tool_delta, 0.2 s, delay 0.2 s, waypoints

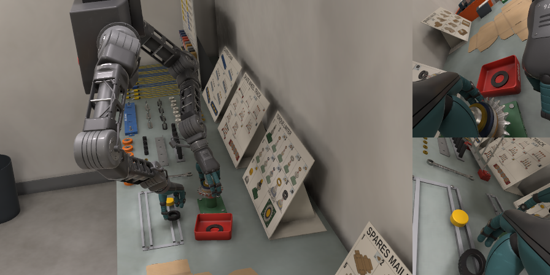R -201 986 1583, 1 100 0, 52 0 86, 67, tips 15 6 125, 24 87 125, 7 88 125, -10 40 66. L -70 939 1634, 6 100 1, -46 2 89, 82, tips 16 2 125, 23 -94 125, 6 -95 126, -10 -43 56. Camera 1024, -4 41 91, 100 9 0

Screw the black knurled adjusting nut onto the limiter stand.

R501500517500500500501t500500500m500501500r500500500 L500499503499500486485t500452494i497529499m501523498r500500500
